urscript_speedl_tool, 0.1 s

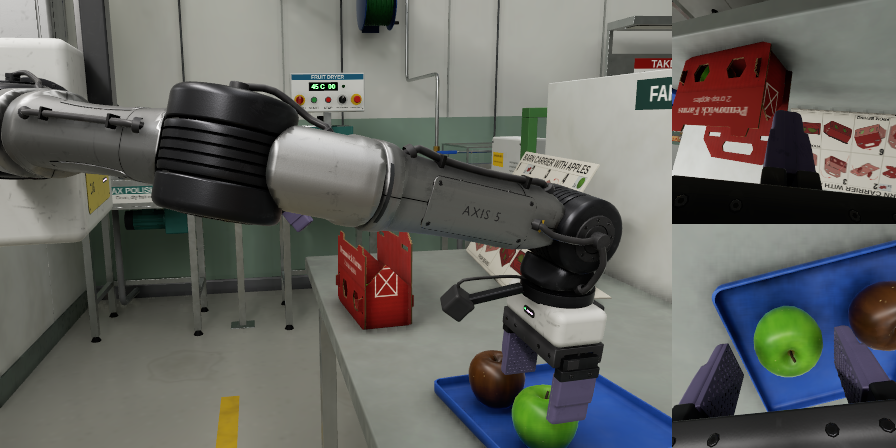R 211 278 568, -4 99 13, -24 -14 96, 78. L -72 210 1173, 60 77 -22, 33 0 94, 0. Base. Camera 1209, 0 18 98, 100 2 0

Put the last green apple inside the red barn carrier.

speedl(in_tool([-0.002, -0.007, 0.050, 0.00, 0.00, 0.00]), a=5) # right
rq_move(43) # right
speedl(in_tool([0.000, 0.000, 0.000, 0.00, 0.00, 0.00]), a=5) # left
rq_move(254) # left
set_base([0.000, 0.000, 0.00])
